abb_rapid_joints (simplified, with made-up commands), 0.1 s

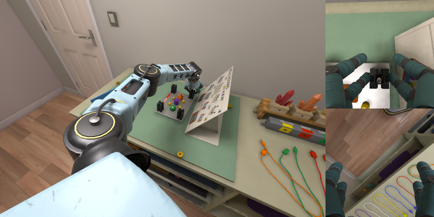R joints -25 119 30 108 116 -84 -46, 431 -339 274, 0 0 -100, 24 97 0, 112, tips 19 -66 131, 19 66 131, -19 66 131, -19 -66 131. L joints 80 49 -97 45 -100 49 -58, 658 528 90, 44 24 -87, 47 -88 -1, 39, tips 19 28 131, 19 -28 131, -19 -21 132, -19 21 132. Torso joints 705. Base. Head 56 45. Camera 100 68 607, 40 58 -71, 83 -56 0
T_ROB_R: MoveAbsJ [-24.7,118.8,29.9,107.9,115.5,-84.2,-46.1], v10, fine, tool0;
T_ROB_R: g_MoveTo 111.7;
T_ROB_R: Set_thumb [18.6,-65.9,131.1];
T_ROB_R: Set_index [18.6,65.7,131.2];
T_ROB_R: Set_middle [-18.6,65.7,131.2];
T_ROB_R: Set_ring [-18.6,-65.7,131.2];
T_ROB_L: MoveAbsJ [80.3,49.3,-96.9,45.5,-100.5,48.7,-58.4], v10, fine, tool0;
T_ROB_L: g_MoveTo 39.4;
T_ROB_L: Set_thumb [18.6,27.9,131.4];
T_ROB_L: Set_index [18.6,-27.7,131.1];
T_ROB_L: Set_middle [-18.6,-21.2,132.4];
T_ROB_L: Set_ring [-18.6,20.6,132.3];
Set_torso [704.9];
Set_base [0.0,0.0,0.0];
Set_head [55.8,45.0];

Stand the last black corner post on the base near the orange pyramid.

T_ROB_L: MoveAbsJ [80.1,49.0,-96.8,44.9,-100.3,48.5,-58.7], v30, fine, tool0;
T_ROB_L: g_MoveTo 40.1;
T_ROB_L: Set_thumb [18.6,28.0,131.5];
T_ROB_L: Set_index [18.6,-27.9,131.4];
T_ROB_L: Set_middle [-18.6,-20.7,131.9];
T_ROB_L: Set_ring [-18.6,20.1,131.8];
Set_base [0.0,0.1,0.0];
